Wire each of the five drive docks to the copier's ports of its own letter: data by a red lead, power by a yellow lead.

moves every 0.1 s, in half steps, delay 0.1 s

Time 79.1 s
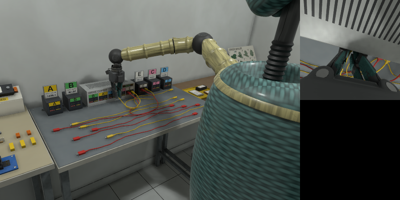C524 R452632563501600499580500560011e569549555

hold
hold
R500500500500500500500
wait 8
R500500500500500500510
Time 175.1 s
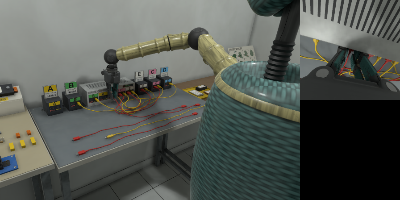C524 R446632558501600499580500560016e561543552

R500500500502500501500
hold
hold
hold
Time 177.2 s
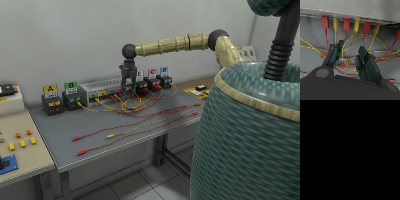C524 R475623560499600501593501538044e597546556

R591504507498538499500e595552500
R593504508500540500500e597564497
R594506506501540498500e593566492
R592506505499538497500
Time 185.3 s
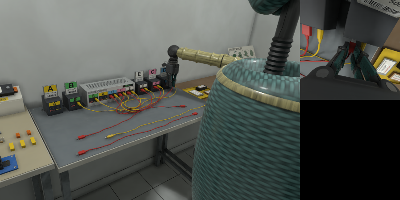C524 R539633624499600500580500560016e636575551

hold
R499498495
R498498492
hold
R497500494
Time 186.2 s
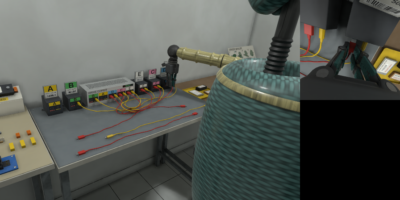C524 R538633623500600500580500560016e637575551

R496502502
R493502505
R493502505
R494500503
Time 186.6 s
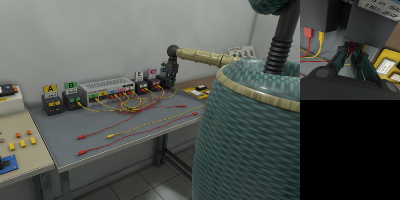C524 R537633624500600500580500560016e635574551

R493498505
R491500507
R490500508
R489500510
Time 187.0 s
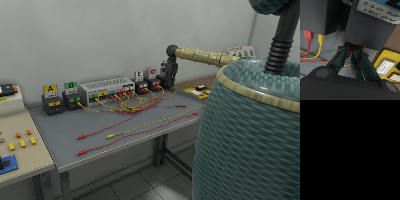C524 R537633625500600499580500560016e633574552

R487500514
R486500515
R485500517
R486500515
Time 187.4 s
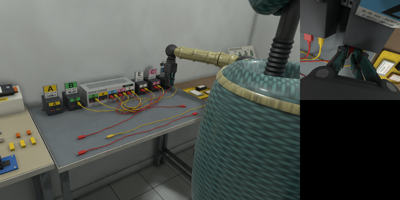C524 R536633626501600498580500560016e631573553

R502504501500500500500
hold
hold
R499504502
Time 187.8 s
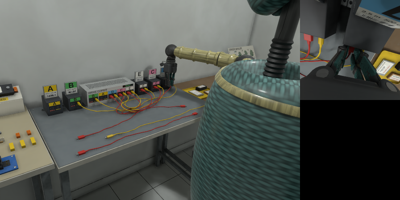C524 R536633626501600498580500560016e631573553

R499504502
R501504503
R500502500
hold
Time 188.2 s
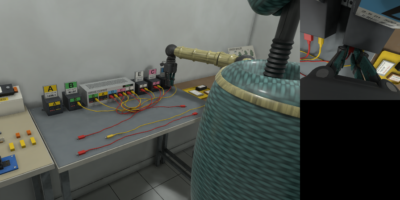C524 R536633626501600498580500560016e631573553

hold
hold
R501500498
hold
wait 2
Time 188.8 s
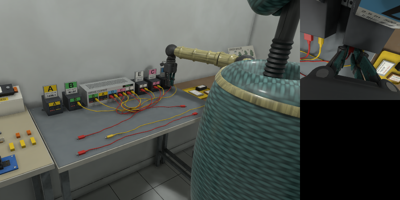C524 R536633626501600498580500560016e631573553

R501500498500500500510
R501500498500500500506
hold
hold
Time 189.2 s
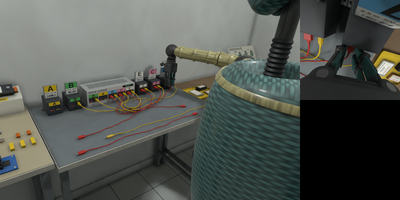C524 R536633626501600498580501560022e631573553

R499496497
R500484496503502499500
R500468493
R492460482
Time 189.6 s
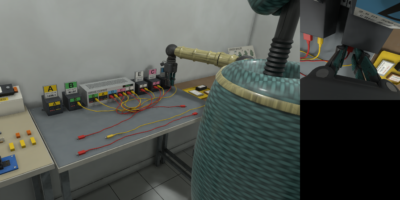C524 R537631626501600499580500560022e632573552

R482464464
R464478439
R445488419498498499522
R436492407498488499500
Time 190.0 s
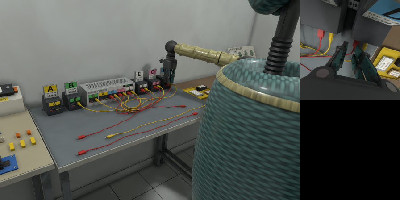C524 R532625618501600499580500560022e632573552

R436494404500478500500
R436496404500472500500
R435498406498472499500
R435500406497472501500
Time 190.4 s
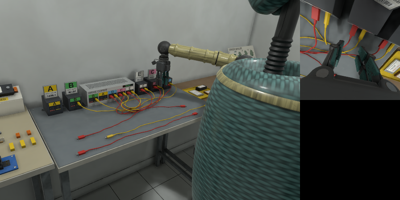C524 R518624598501600500570499572044e628571554

R438502408497470501500
R439504411497470501500
R438508412499472502500
R438510412499472502500
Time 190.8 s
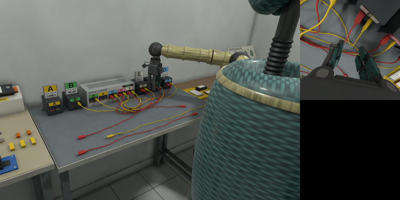C524 R505624578501600500553499585044e620567556

R441510414497470501500e460498509
R442510417497472501500
R444512418497472501500
R444510421499472502500
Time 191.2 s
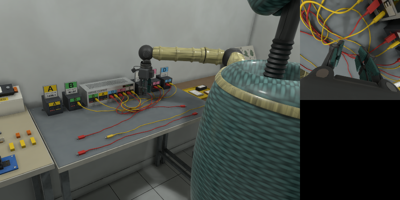C524 R491625558502600501533499594044e609565558

R446512422497472501500
R444512421497472501500e439490506
R438506412499470502500
R437502405499472502500
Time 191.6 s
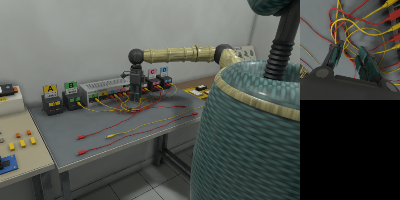C524 R479627541501600500512500599044e594562559

R439500406499472502500
R440504409499472502500e421486496
R440506412499472502500e416490493
R441506414499472502500e414490489
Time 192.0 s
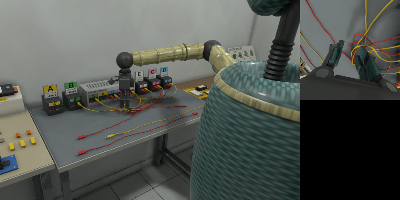C524 R465628520501600500491500600044e576558558

R441504412499472502500e410488484
R438502408500472500500e411486482
R440504409500472500500e406492478
R440506412499472502500e407496473
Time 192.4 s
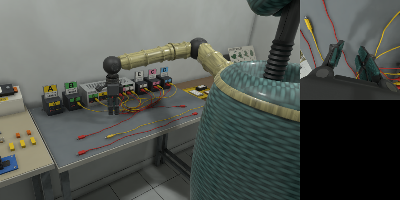C524 R452629501501600500470500595044e556555554

R440506412499472502500e411494471
R439504411499472502500e409492465
R440504412499472502500e411494462
R447502420499474502500e422498463
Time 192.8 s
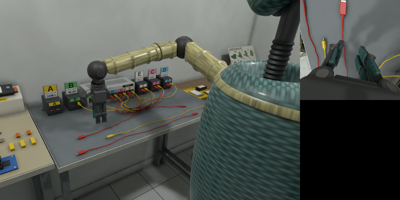C524 R439631482500600500450500587044e536554546

R453502433499480502500e435504469
R467504450499490502500
R478502466
R490500482
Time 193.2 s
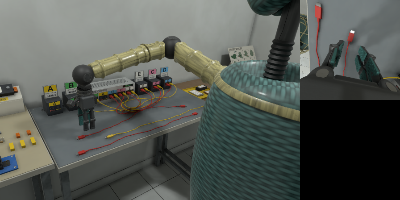C524 R430631469500600500440500580044e524554540

R499498495500500500500
hold
hold
R500500500
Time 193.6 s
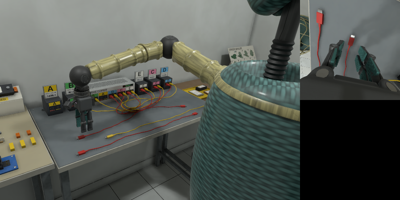C524 R429631468500600500440500580044e524553540

hold
R499500502
R501500503
hold
hold
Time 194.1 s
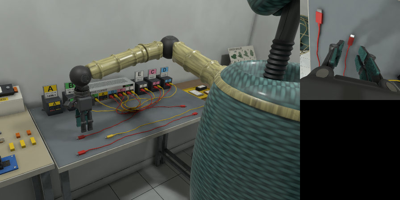C524 R429631468500600500440500580044e524554540

hold
R499518497500500500482
R500536496
R500546496e495528501
R499544497
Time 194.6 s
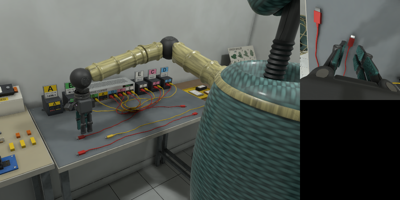C524 R429636468500600500440500580026e523557540

R500534500
R500522500
R501510498
R501506498
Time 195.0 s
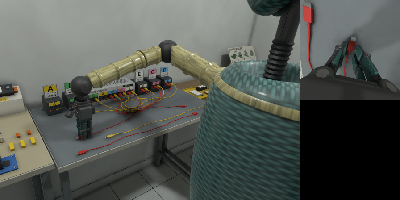C524 R429642468500600500440500580026e522559540

hold
R501506498500500500490
R501506498500500500490
R500506500500500500490
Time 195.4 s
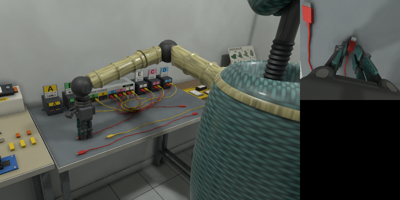C524 R429643467499600500440500580017e522559540

R499506502500500500483
hold
hold
R500504500
hold
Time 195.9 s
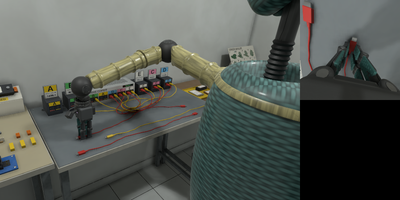C524 R429643467499600500440500580016e522559540

hold
R500486500
R499466502e504488500
R497452505500508500500e508484502
R495454509500516500500
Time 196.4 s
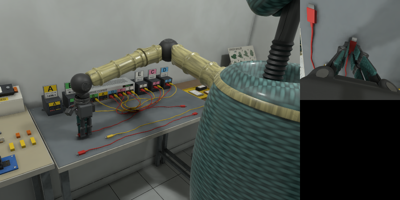C524 R429637468499600500442500581016e523557540

R491462520500526500500
R487474530501534498500
R484480535501538498500e506490501
R484486535500538500500e509500505
